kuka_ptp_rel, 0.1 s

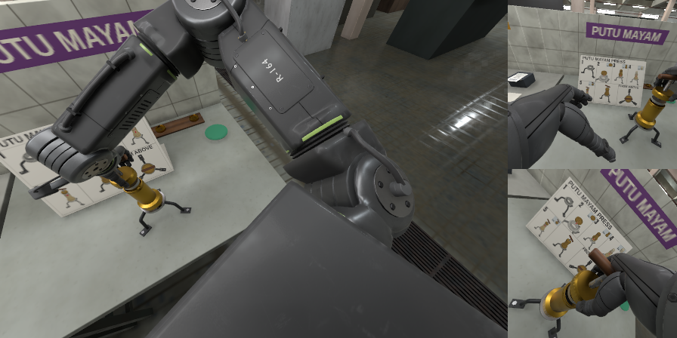R joints 116 12 -118 106 71 -71 109, 514 7 254, 1 0 -100, 98 -18 1, 52, tips 14 10 105, 18 75 105, 3 74 105, -11 69 102, -23 70 92. L joints 21 101 -34 126 109 -19 38, 442 272 281, 6 -71 -71, -100 -9 1, 81, tips 13 10 103, 18 -89 104, 3 -90 105, -11 -90 102, -24 -88 86. Torso joints 790. Base. Camera 102 -51 629, 38 -42 -82, -74 -68 0

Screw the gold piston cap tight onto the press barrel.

R: PTP_REL {A1 -0.91, A2 -0.13, A3 -0.45, A4 0.02, A5 -1.21, A6 0.22, A7 0.81}
R: GRIP(36.4)
